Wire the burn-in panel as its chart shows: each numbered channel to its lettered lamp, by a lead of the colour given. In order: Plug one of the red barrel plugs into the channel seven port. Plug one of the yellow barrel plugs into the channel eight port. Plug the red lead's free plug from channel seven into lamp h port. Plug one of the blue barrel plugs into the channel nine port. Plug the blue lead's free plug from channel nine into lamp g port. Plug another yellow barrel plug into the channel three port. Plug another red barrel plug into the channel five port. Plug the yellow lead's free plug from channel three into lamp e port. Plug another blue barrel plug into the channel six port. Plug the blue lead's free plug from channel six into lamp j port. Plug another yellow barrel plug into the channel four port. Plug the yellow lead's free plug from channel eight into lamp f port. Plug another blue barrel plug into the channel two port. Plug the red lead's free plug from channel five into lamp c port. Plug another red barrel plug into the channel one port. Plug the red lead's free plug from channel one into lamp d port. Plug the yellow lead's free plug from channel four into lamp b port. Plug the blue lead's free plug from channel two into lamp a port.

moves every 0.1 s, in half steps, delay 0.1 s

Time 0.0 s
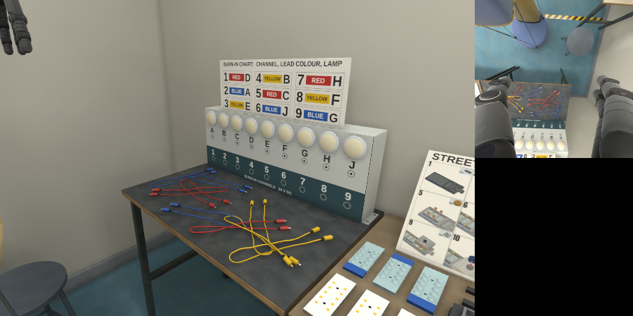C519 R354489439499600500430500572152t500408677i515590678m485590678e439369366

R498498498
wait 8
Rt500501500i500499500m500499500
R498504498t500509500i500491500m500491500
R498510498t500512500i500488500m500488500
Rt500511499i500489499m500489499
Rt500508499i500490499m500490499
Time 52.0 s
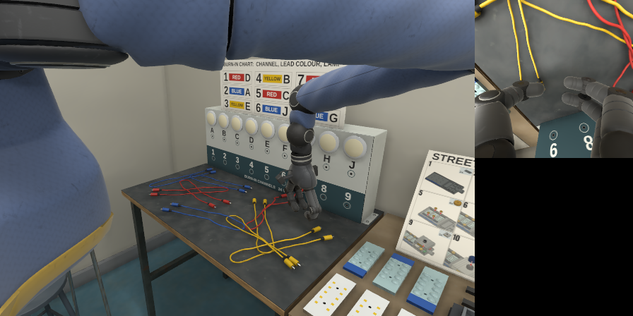C519 R550617439511599503479499598030t500473659i515526660m485525660e589492348

R512510482
R503502492
R499500496500500498500
hold
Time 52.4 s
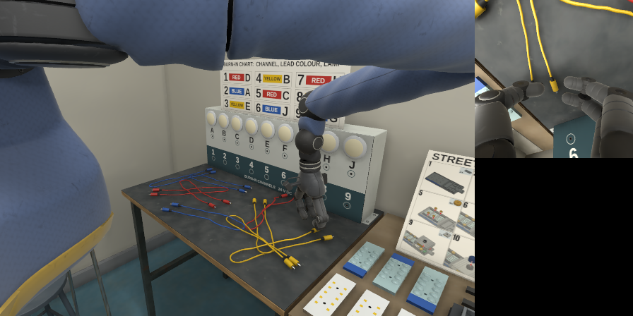C519 R552619436512599502481500598030t500473659i515526660m485525660e589492346

hold
R498502498t500502500i500499500
R497522495t500502499m500499500
R495542493t500506498i500496499m500496499
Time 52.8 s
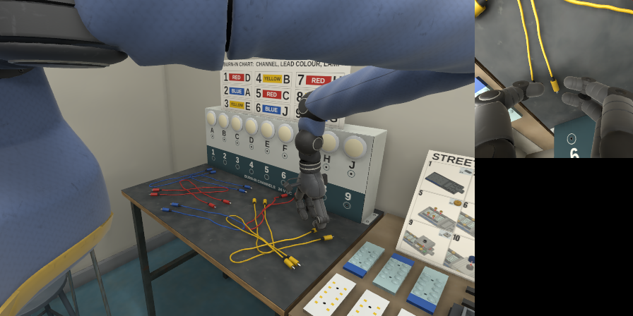C519 R552620436512599502481500598029t500473659i515525660m485525660e589493347

R497542495t500501500i500499500m500499500
R498530498t500504499i500497499m500497499
R498516500t500501501i500497501m500498501
R496510497t500503501i500496501m500496501
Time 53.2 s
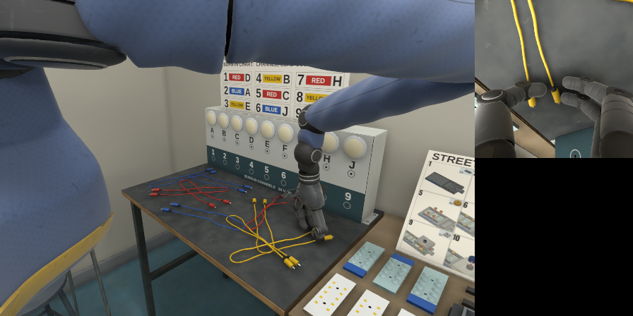C519 R552628436512599502481500598023t500477658i515522658m485523659e589496348

R497508495500500500500
Rt500502499i500499501m500498499
Rt500506497i500496500m500495497
Rt500510494i500492498m500491495
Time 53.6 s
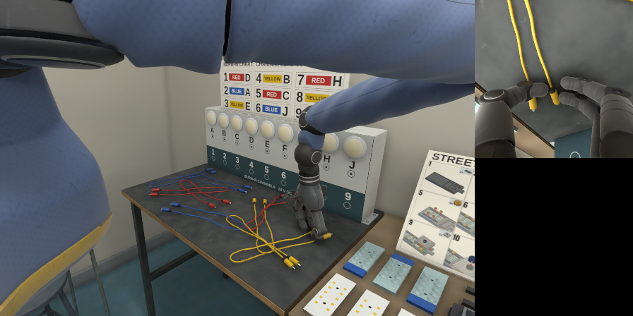C519 R552629436511599503481499598017t500480657i515520657m485519659e589496348

Rt500509496
Rt500507497i500493499m500494498
Rt500505499m500496499
R499500496t500505499i500496501m500495500
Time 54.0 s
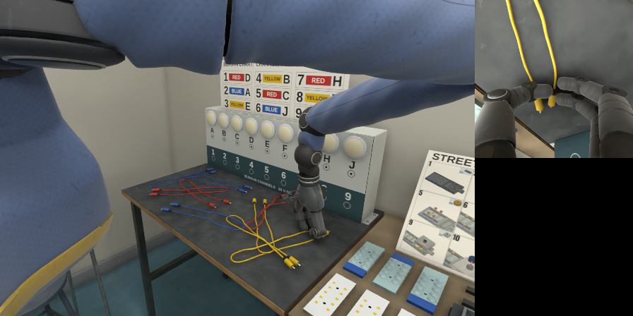C519 R552629436512599503481500598004t500487654i515513655m485514656e589496348

R499494496t500506498i500496501m500494499
R499486496t500506498i500495501m500493499
R496476497t500507497i500495500m500492498
R496466499t500505498i500498500m500494499e503484494
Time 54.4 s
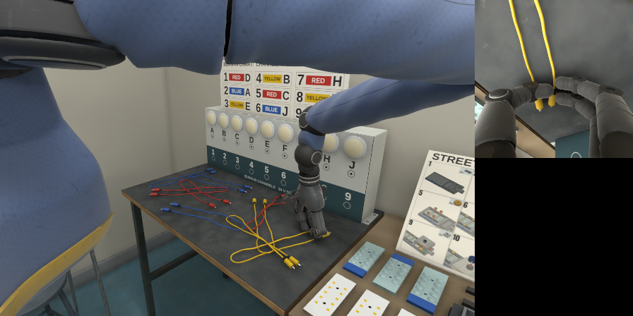C519 R552628435512599503481500598001t500488656i515510657m485513658e589495347

R496464499t500503500i500500501m500496500e503480496
R498468500t500503499m500495499e500488498
R498482500
R498492500t500504498i500499500
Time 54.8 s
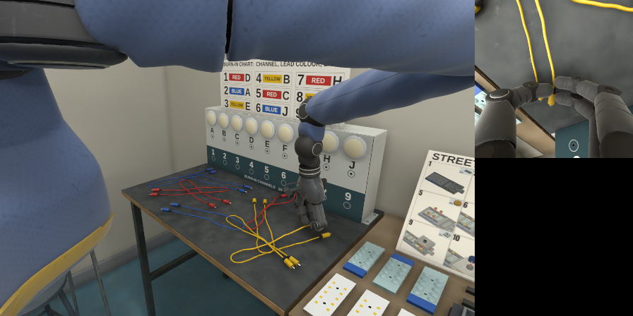C519 R552621435512599503481500598001t500488658i515510658m485513659e589492346

hold
hold
R493476505500492500500i500498499m500495498
R487452514500480500500
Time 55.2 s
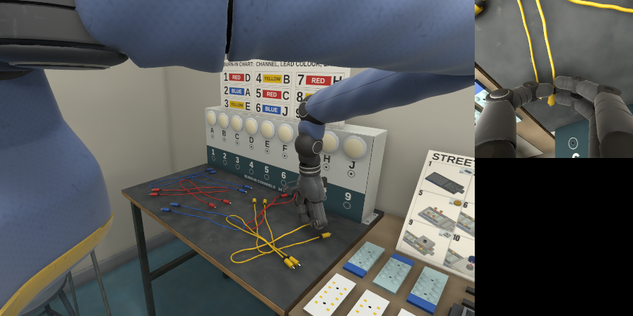C519 R552620436512599503479500598001t500488658i515510659m485513660e589492346

R483430525498464500500
R483424538498450500500t500505497i500498499m500494498
R492450555498442500500t500506497i500497499m500493498e495478528
R508488569498440498500t500508496i500496498m500492497e493490537
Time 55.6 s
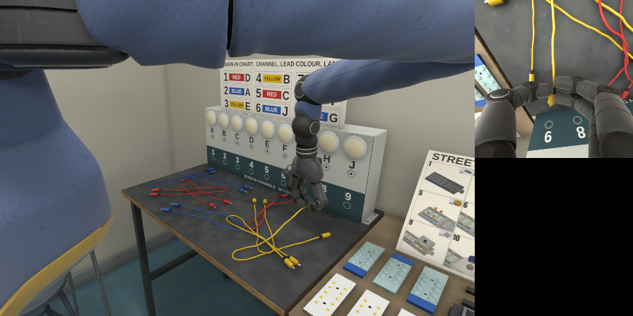C519 R549607446510599506442501582000t500488658i515509659m485512660e589487349

R527522572498446498500t500509495i500495498m500491496e490506541
R540540568500456500500t500510494i500494497m500490495e492514533
R543538555502474500500t500511493i500493497m500488495
R537528539
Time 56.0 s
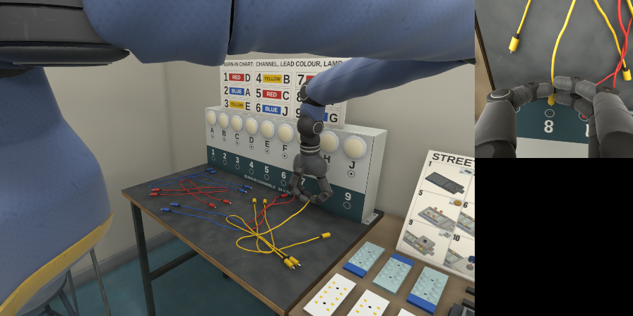C519 R557614459508599508423501564000t500489658i515507658m485512660e587488358

R522512522t500512493m500488494
R510504510
Rt500511493i500495497m500489494
R500498500500500498500t500507496i500498499m500491497
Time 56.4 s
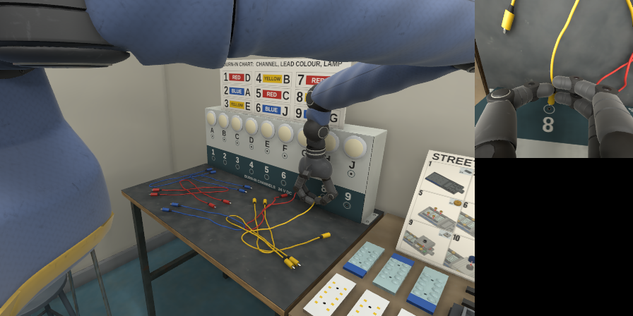C519 R560616462508599509423501563000t500489659i515507659m485512661e586489360

Rt500506497i500499499m500493497
hold
hold
R502498500
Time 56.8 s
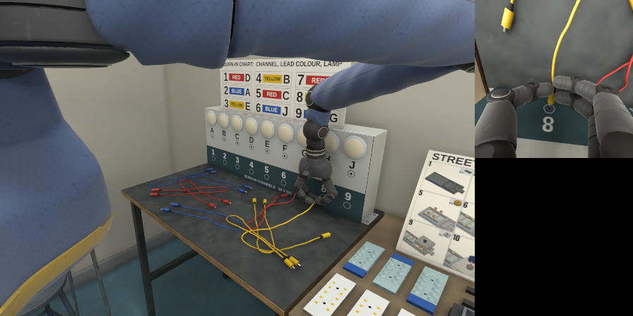C519 R560616463509599509423501563000t500488659i515508659m485512661e586489360

R509500508500498500500
R512502510
R510502510
R508500510
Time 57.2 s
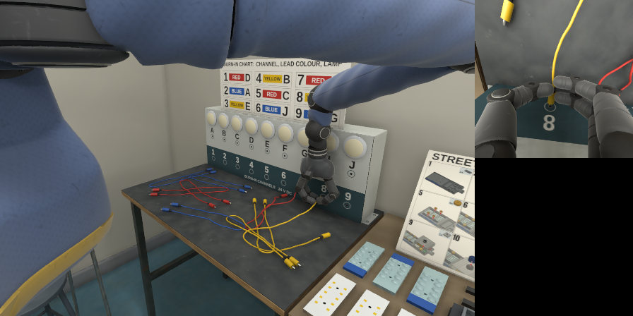C519 R563617465509599509422501562000t500488659i515508659m485512661e586490361

R508496510
R510494512502500500500t500508495i500497498m500492496
R514494515i500496498m500491496
R514496515t500510494i500495497m500490495
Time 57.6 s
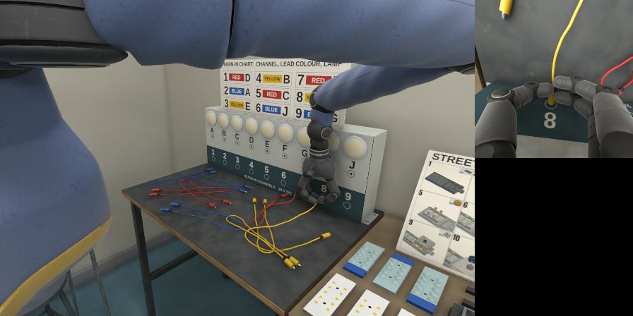C519 R565617466508599509422501562000t500489659i515508659m485512661e586490362

Rt500511493i500494496m500489494
R505496507t500512493i500493496m500487494
R501496504t500512492m500487493
R498496502
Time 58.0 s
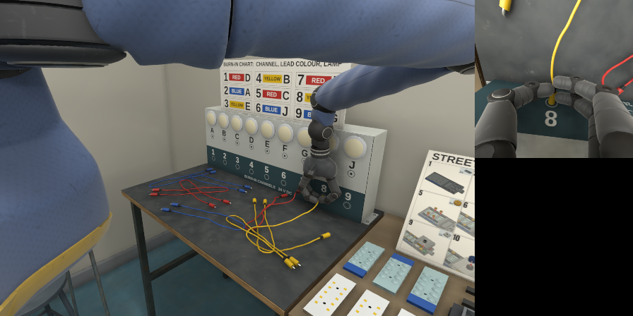C519 R565617466508599509422501562000t500489659i515507659m485513661e585490362

hold
hold
hold
R500492500500498500500t500514490i500492495m500485492
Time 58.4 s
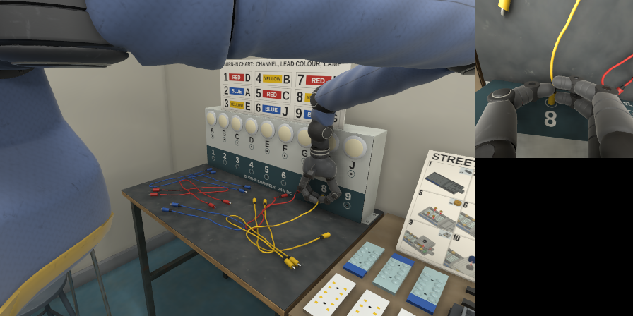C519 R565617466508599509422501563000t500489659i515507659m485512661e586490362

R502492500t500516489i500490494m500484491
R504492503m500483491
R507492507
R508492510t500516488
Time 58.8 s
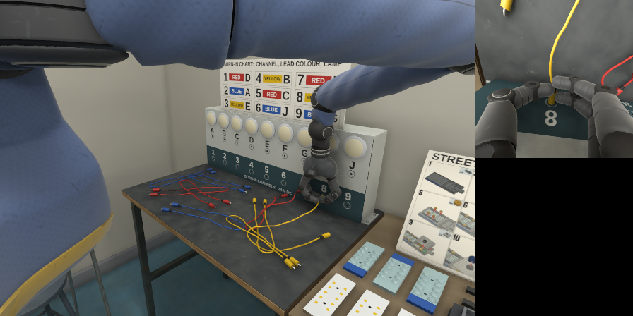C519 R565617466508599509421501562000t500490659i515506658m485513661e586490362

hold
R503494505
R500494502
R498492500
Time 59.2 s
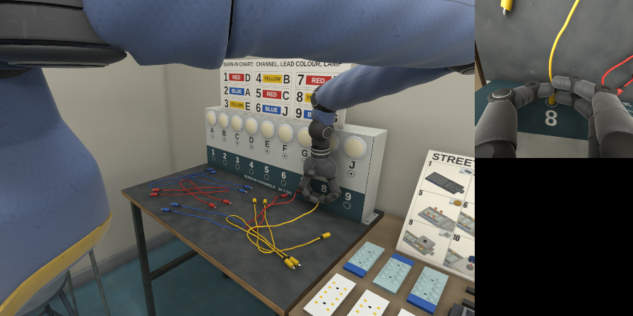C519 R565617466508599509421501562000t500490659i515506658m485513661e586490362

hold
hold
hold
Rt500510491i500496496m500488493
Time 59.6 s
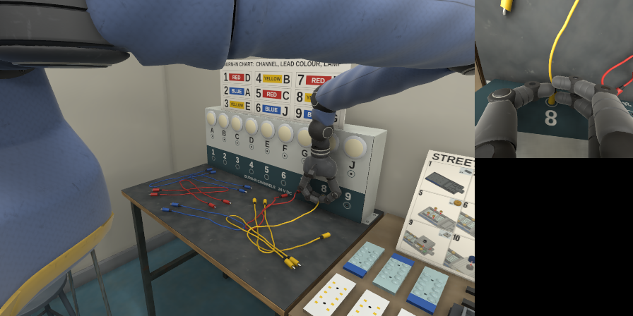C519 R565617466508599509421501562000t500490659i515506658m485513661e586490361

Rt500499497i500505500m500498497
R500494500t500491500i500512502m500505499
R500494500t500490500i500513502m500507499
Rt500490501i500510502m500507500
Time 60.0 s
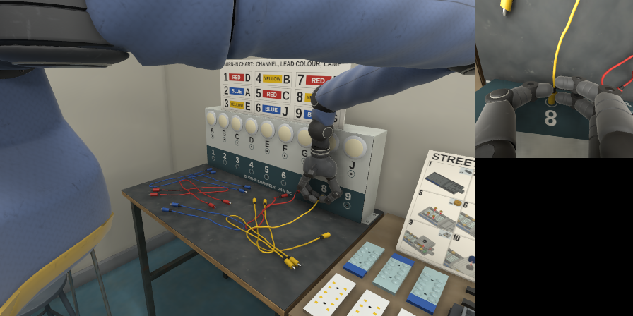C519 R565617466508599509421501562010t500483658i515515660m485516660e586490361

Ri500504500m500504500
Rt500499500m500501500
R494494497t500498500i500503500m500503500
R479488482t500495500i500506500m500506500e503490492
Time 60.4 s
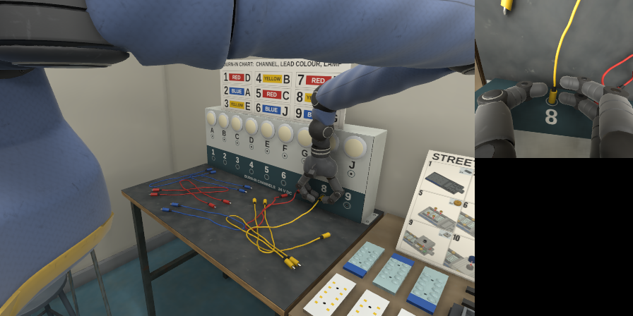C519 R565616466508599509421501562019t500478659i515520660m485520660e586490361

R460480464i500506500e505490483
R432468451500502500500e506494477
R409464453500506500500e501494492
R398480493498512500500e488504541
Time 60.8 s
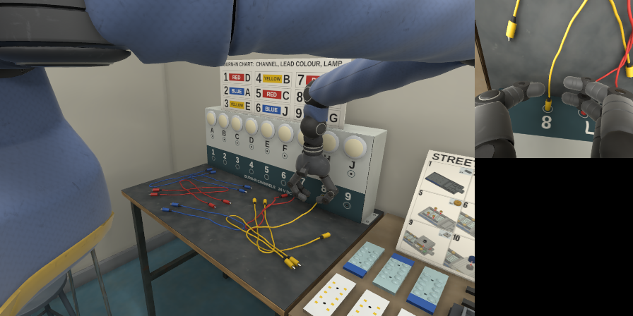C519 R552611457509599510423501563030t500473659i515525660m485525660e587487357

R400492545498516502500e471510588
R415506586498518502500e458508616
R438512604500518500500
R462510615502518500500
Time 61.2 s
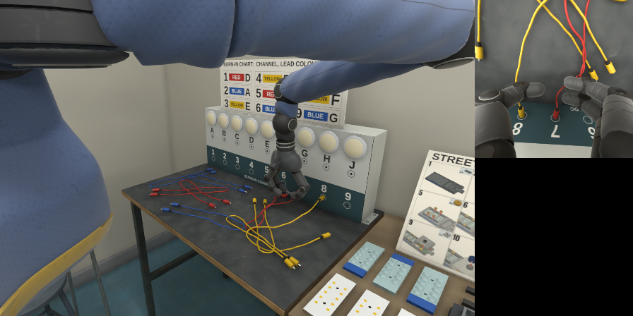C519 R534612473509599508432501573030t500473659i515526660m485525660e579489379

R483512611502516500500
R502518588502512500500e461518568
R511526561502508500500e471514547
R510520534e483518525
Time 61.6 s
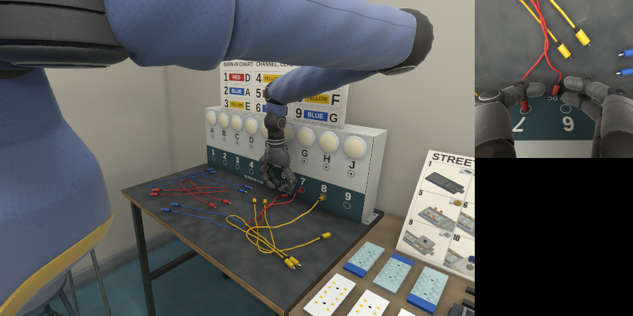C519 R534617492509599506439500579030t500473659i515526660m485526660e570492395

R506512513e492516511
R502504502
hold
hold
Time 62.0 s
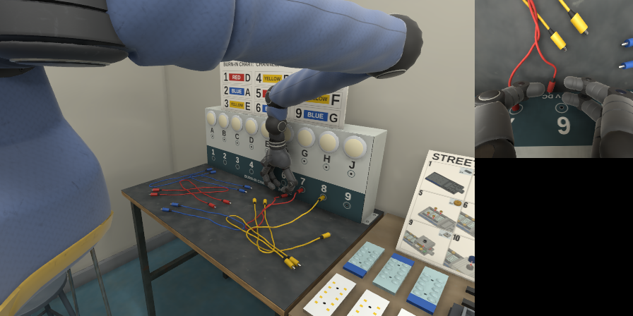C519 R534619495509599507439500579030t500473659i515526660m485526660e569494397

hold
R501522496500504498500t500506500i500496500m500496500
R503544494500508498500i500495500m500495500
R503544496i500495500m500495500
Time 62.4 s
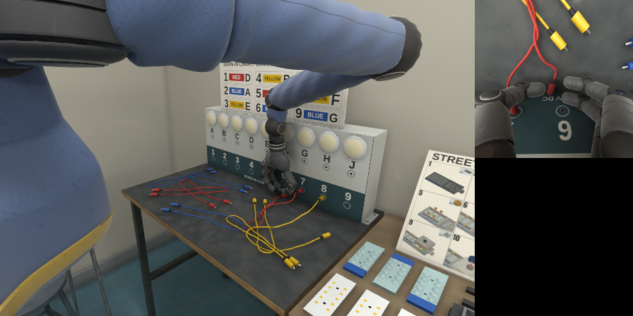C519 R535624494510599507441500581023t500477659i515523660m485523660e568497397

R500530498502502500500t500499500i500499500m500500499
R496518497t500502498i500498499m500498499
R496510497t500501500i500498501m500498500
Rt500502499i500499501m500498500
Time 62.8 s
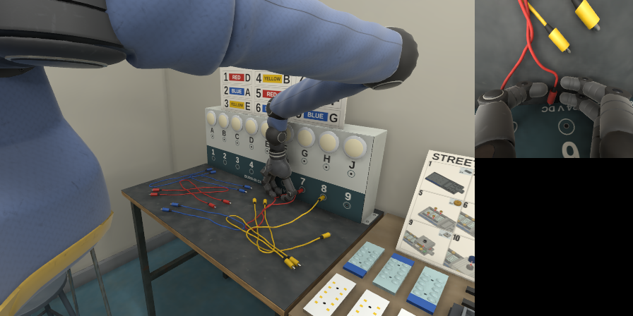C519 R535628494510599508442499582018t500479658i515520658m485520659e568499397

Rt500505497i500496500m500494498
Rt500510495i500492498m500491496
hold
R499496494t500507497i500493499m500494498
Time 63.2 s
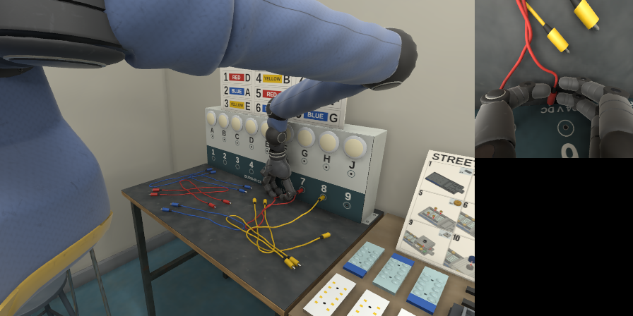C519 R535629495510599508442499582006t500485655i515515656m485514657e568500397

R499486494t500506498i500494500m500494499
R498474498i500496500m500495499
R498466500t500503499i500499501m500497500e502484500
R496464499t500503500i500500502e502482500
